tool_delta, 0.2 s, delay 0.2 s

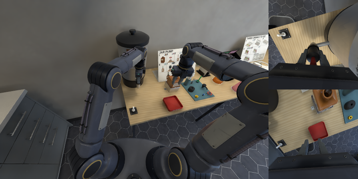R 286 436 428, 0 100 0, 100 0 -6, 32. L 34 495 514, 0 100 0, 8 0 100, 36. Base. Camera 672, 0 77 64, 100 0 0

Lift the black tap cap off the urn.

R500500500 L501499498500501432490 B500500500
